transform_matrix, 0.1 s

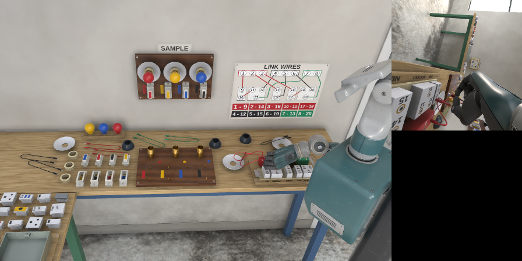R 416 -126 941, 83 13 -55, -16 99 -1, 0, tips 17 39 107, 19 52 109, 7 45 62, -10 44 55, -22 42 50. Base. Camera -174 769 1916, 59 -51 -63, -63 -77 3
matrix: -0.541 -0.163 0.825 0.416 -0.094 0.987 0.133 -0.126 -0.836 -0.006 -0.549 0.941; gripper: 0.000; thumb: 0.017 0.039 0.107; index: 0.019 0.052 0.109; middle: 0.007 0.045 0.062; ring: -0.010 0.044 0.055; little: -0.022 0.042 0.050
base: 0.000 0.000 0.000

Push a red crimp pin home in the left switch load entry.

matrix: -0.542 -0.162 0.825 0.416 -0.094 0.987 0.132 -0.126 -0.835 -0.005 -0.550 0.936; thumb: 0.019 0.054 0.098; index: 0.022 0.037 0.099; ring: -0.011 0.044 0.055
